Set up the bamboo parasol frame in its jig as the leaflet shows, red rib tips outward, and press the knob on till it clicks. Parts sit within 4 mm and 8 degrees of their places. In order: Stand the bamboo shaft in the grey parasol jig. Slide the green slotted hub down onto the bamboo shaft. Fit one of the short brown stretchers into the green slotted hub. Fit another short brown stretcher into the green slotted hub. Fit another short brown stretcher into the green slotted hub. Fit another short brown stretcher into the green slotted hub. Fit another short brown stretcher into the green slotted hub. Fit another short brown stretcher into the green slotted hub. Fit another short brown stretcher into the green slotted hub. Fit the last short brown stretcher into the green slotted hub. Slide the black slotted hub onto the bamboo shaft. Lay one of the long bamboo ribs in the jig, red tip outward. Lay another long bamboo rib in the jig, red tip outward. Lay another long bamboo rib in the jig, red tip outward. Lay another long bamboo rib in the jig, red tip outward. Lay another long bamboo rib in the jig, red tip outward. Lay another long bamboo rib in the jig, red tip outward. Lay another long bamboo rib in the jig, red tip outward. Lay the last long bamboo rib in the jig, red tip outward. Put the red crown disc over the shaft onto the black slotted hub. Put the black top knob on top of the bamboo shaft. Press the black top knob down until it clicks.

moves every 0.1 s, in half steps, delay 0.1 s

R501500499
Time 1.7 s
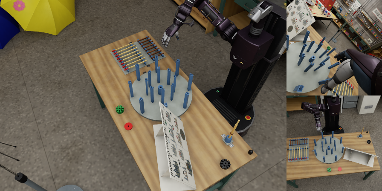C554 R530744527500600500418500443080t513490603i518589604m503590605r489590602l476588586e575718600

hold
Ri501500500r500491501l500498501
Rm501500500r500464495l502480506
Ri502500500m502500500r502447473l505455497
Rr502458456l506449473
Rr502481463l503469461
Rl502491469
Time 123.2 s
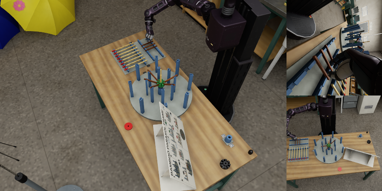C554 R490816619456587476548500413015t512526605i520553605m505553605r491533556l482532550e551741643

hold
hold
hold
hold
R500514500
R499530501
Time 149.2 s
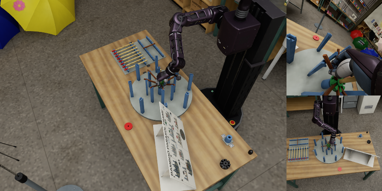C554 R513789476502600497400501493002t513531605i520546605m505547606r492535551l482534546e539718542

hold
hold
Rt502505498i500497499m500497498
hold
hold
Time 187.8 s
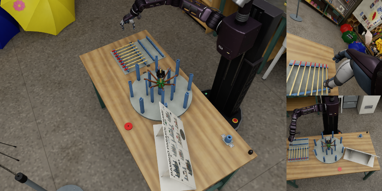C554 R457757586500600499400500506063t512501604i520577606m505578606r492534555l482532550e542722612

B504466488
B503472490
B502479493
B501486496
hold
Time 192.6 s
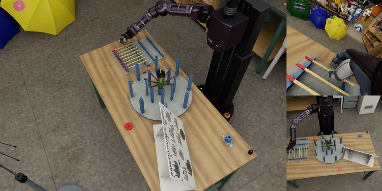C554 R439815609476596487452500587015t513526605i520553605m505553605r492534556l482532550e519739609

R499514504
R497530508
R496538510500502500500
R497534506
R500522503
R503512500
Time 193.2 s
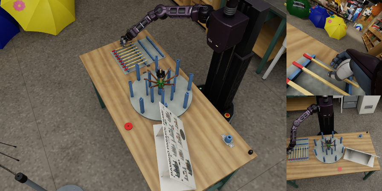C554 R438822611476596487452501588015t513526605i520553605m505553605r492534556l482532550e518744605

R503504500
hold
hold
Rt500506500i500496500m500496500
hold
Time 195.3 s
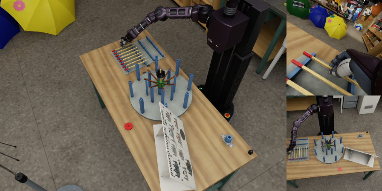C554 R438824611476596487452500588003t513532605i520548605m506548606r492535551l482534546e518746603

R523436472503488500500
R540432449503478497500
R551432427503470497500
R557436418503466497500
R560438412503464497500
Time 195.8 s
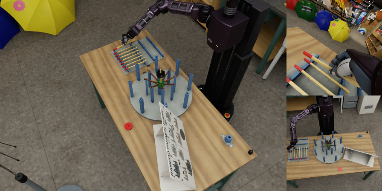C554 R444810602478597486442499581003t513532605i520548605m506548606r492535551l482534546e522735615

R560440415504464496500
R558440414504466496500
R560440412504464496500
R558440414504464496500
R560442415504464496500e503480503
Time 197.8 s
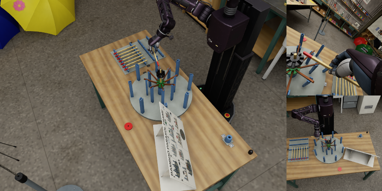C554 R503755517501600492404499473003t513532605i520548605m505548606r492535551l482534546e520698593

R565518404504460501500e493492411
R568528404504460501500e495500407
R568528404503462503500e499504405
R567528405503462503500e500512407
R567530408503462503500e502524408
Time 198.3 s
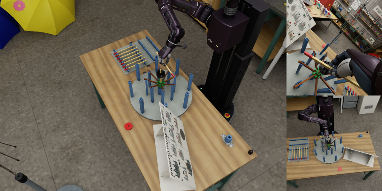C554 R520759493502600497418500442003t513532605i520548605m505547605r492535551l482534546e519695570

R561530417503464503500
R550532431501470501500
R533540456503480500500
R517544480501490499500
R504536496
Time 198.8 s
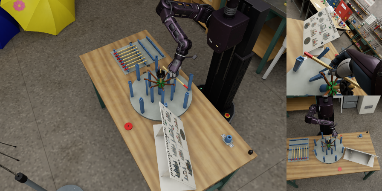C554 R533768475500600501437501422003t513532605i520548605m505547605r492535551l482534546e520701551

R503526500
R501512501500500500500
R503504500
hold
hold
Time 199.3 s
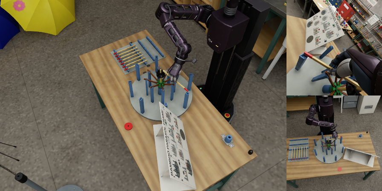C554 R533773474501600501438502422003t513532605i520548605m505547605r492535551l482534546e519705550

hold
R503506497500498497500
R501510496497496494500
R501512496
R501508499497500497500
R504506499
hold
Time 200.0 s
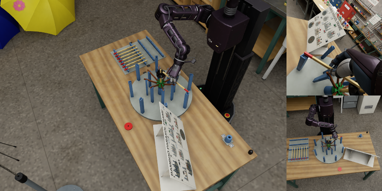C554 R533775474504600500439502421003t513532605i520548605m505547605r492535551l482534546e518707550

hold
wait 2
R501502499
R501504499
R504508499501500501500t500505499i499497499m500498500
R503512500
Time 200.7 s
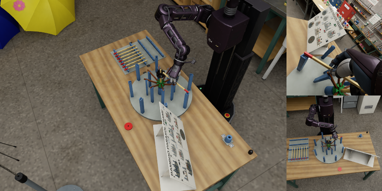C554 R533776473504600499439502421003t513532605i520548605m505547605r492535551l482534546e517708550

R501512501
R500508503e500500500
R501508501e500498500
R503508500
R503508500
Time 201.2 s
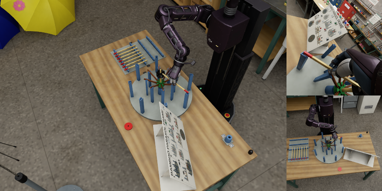C554 R533779474504600500439502421003t513532605i520548605m505547606r492535551l482534546e517709549

hold
hold
hold
hold
hold
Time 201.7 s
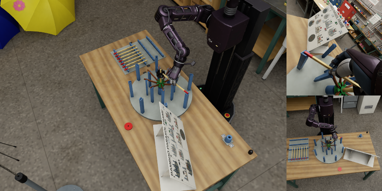C554 R533780474504600500439502421003t513532605i520548605m505547606r492535551l482534546e517709549

hold
hold
R500498500
hold
hold
R503500500
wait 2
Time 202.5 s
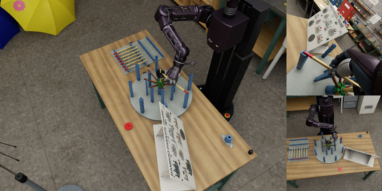C554 R533780474504600500439502421003t513532605i520548605m505547606r492535551l482534546e517709550

hold
hold
R503500500
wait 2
R503500500
hold
R503502500
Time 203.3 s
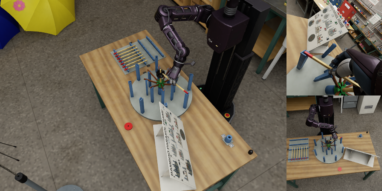C554 R533780474504600500439502421003t513532605i520548605m505547606r492535551l482534546e517710550

Rt500503499i500499499m500499499
R503502500t500499500i500499500m500499500
Rt500498500i500502500m500502500
Rt500496500i500504500m500504500
Rt500493500i500507500m500507500r500500501l500500501
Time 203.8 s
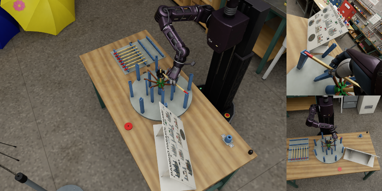C554 R533780474504600500439502421006t512530605i520549605m505549606r492535551l482534546e517710549

Rt500495500i500504500m500504500r500500502
Ri500501500l500500501
Rr500500502l500500501
Rl500500501
Rt500500499r500500502l500500501
Rl500500501
Rr500499501l501499502
hold
R501496499
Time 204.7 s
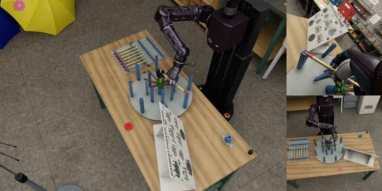C554 R533780474504600500439502421015t513525604i520553605m505553606r492534555l482533549e517710549

R501474499
R500452503499498501500
R484436524500490503500
R466434548501480504500
R448438569501472507500e494462605
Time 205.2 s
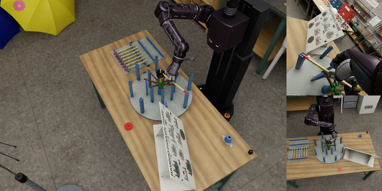C554 R530771477503600500442501418015t513525604i520553605m505553606r492534555l482533550e517705554

R440448582503468508500
R435456588504466510500
R435468588504464510500
R433492589501464510500
R433516589501464510500e507536603
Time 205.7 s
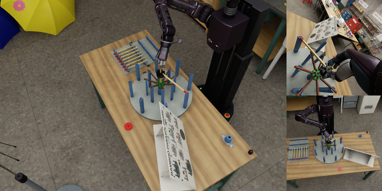C554 R515760498495600501468500405015t512525604i520553605m505553606r492534555l482533550e516701582

R432534590501462510500e510546595
R432538588503464511500e511552582
R435542588503464511500e514556576
R435542588501464513500e517554568
R435544588500464511500e517554557
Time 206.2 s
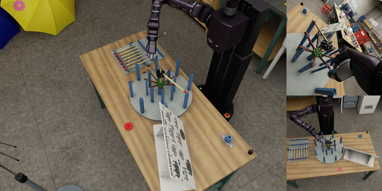C554 R497769520487599499498499400015t512525604i520553605m505553606r492534555l482533550e519712605

R433544589501464510500e515548544
R433548586501464510500e513542533
R439554580500466511500
R449572568499470510500
R456590558500476508500
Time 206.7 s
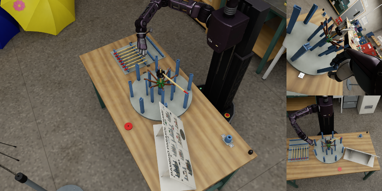C554 R481781541480598493527499404015t512525604i520553605m505553606r492534555l482533550e522724615

R462600552500478506500
R463598548499480507500
R466592545499482507500
R472582540499484507500e489538472
R479568530499486504500
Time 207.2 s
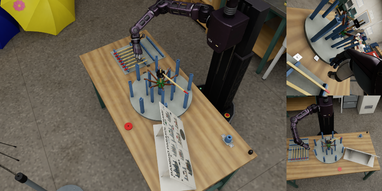C554 R471805554477597488543499410015t512525604i520553605m505553606r492534555l482533550e520736612

R486554520500490503500
R493538510
R499522504
R501510501
Re503510503
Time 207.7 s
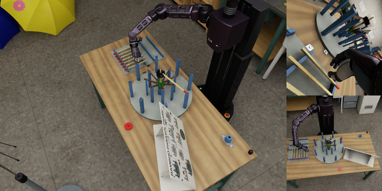C554 R468816558477596486548499413015t512525604i520553605m505553606r492534555l482533550e518743606

hold
hold
hold
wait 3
R499514501
R496530501
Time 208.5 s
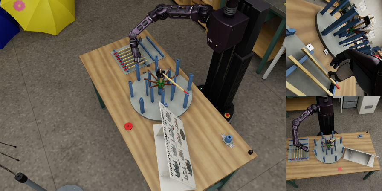C554 R468816558476596486548499412015t512525604i520553605m505553606r492534555l482533550e519744607

R496538501501500501500
R499534501
R500522500
R500512500
R503506500
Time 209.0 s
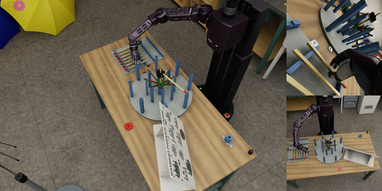C554 R467823558476596487548500412015t512525604i520553605m505553606r492534555l482533550e518749602

hold
hold
Rt500504500i500495500m500494499
hold
R501498499i500495500m500495500
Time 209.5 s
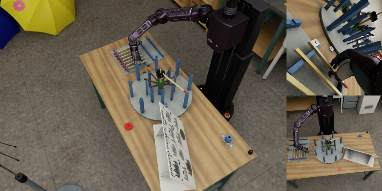C554 R467824558476596487548500412011t513527604i520551605m505550605r492534555l482533550e518750602

Rt500503500i500495500m500496500
Rt500503500i500495500m500495500
Rt500503501i500494500m500495500
Rt500501499i499498499m500499499
Rt501504498i499498498m500499498r500500498l500500499
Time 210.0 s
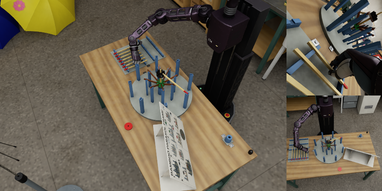C554 R467824558476596487548500412003t513529605i521545606m505545606r492534555l482533550e518750602

Rl500500498
Rr500500497
Rl500500498
hold
Rr500501499l500501499
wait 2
R503474500500502500500
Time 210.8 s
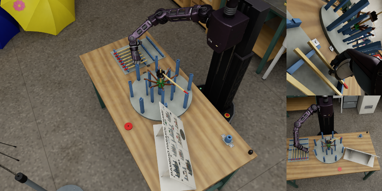C554 R467824558476596487548500412003t513530604i520546605m505546605r492534552l482534547e518750602

R506446497500504500500
R513420490500514500500
R523410480500526497500
R530404473500536494500
R531404469500538494500
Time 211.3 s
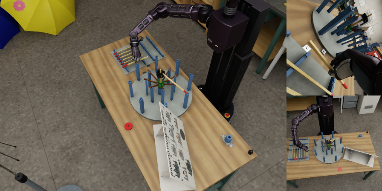C554 R468811557475596490540500408003t513530604i520546605m505546605r492534552l482534546e520741611

R533404468501540493500
R533408468501542493500
R533410468501542493500
R531418469499542493500
R531436469499542493500
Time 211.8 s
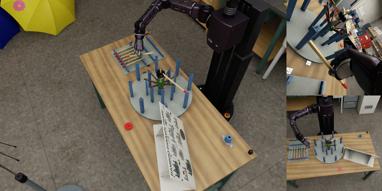C554 R476788549478597499507500400003t513530604i520546605m505546605r492534552l482534546e525730620

R531456469497542494500
R533472468497542494500
R533480470494542494500
R533484470494542494500
R531484469494542494500
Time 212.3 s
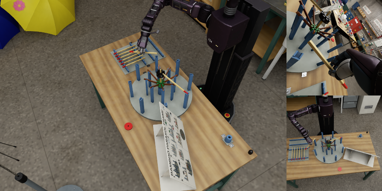C554 R484777542483598504471499404003t513530604i520546605m505546605r492534552l482534546e527726622

R533484468494542494500e489488483
R533486468496542496500e486482477
R533486470496542496500e484484476
R533486470496542496500e482488470
R533486470494542494500e479490462
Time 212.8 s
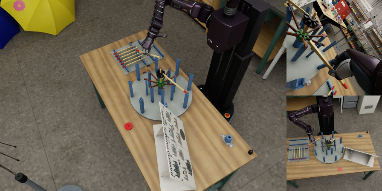C554 R491774535488599505439497420003t513530604i520546605m505546605r492534552l482534546e524723617

R531486469494542494500
R531484469496542496500
R531484469496540496500e479474448
R533486470497540494500e482458442
R533486470497542494500e483452438
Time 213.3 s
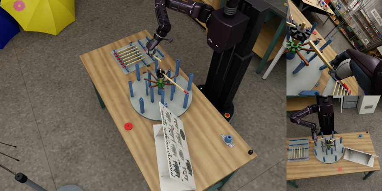C554 R499770528494600504415497447003t513530604i520546605m505546605r492534552l482534546e518719606

R533484470496542496500e489442432
R533486470496540496500e497430426
R528492475496538496500e506430429
R523500477497534494500e509442435
R516518484499526496500e504466448
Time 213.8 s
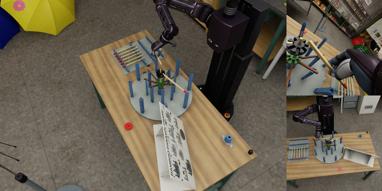C554 R506767521499600501402499479003t513530604i520546605m505546605r492534552l482534546e516704589

R509532492500520494500e502482456
R503534497501512496500e500492472
R501522499500506497500e503492483
R503510500t499503499i499498500r500500499e504490490
Re506486494
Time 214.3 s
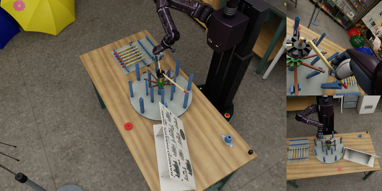C554 R508773519503600501400503494003t513530604i520546605m505546605r492534552l482534546e517699580

hold
Re507486493
R501500499
hold
hold
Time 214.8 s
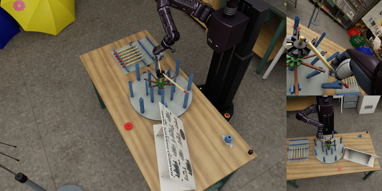C554 R508774519503600501400503494003t512530604i520545606m505546605r492534551l482534546e518696578

hold
R501504501499498501500
R500510503496494501500
R501512504496494501500t501504499
R500510503
hold
